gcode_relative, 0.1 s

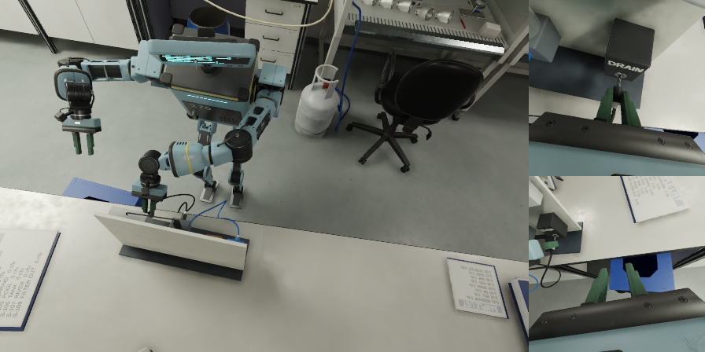R 484 -371 200, 65 11 -76, 15 -99 -1, 32. L 627 -108 81, 60 -1 -80, -1 -100 1, 15. Base. Camera 1006 295 1123, -52 -1 -85, -17 98 10

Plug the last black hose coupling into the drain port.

T2 G91 G1 X4.7 Y0.1 Z0.0 A0.0 B0.0 C0.0 S0.0
